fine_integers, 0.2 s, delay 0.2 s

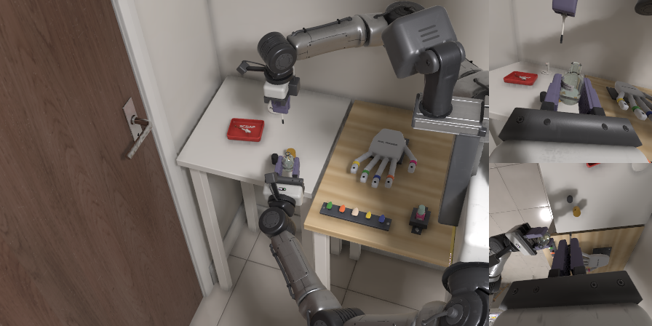R 525 -353 1010, 1 0 -100, -3 -100 0, 6. L 491 -268 892, 7 -98 21, -100 -7 0, 31. Base. Camera 166 752 2131, 27 -61 -75, -95 -29 -11
52542,-35310,100952,31375,-485,84,582,49135,-26799,89246,11033,-10248,13575,3077,0,0,0

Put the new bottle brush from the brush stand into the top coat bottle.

49571,-27533,100699,31237,3060,-45,0,49173,-26755,89385,11014,-10257,13593,23,0,-2,0
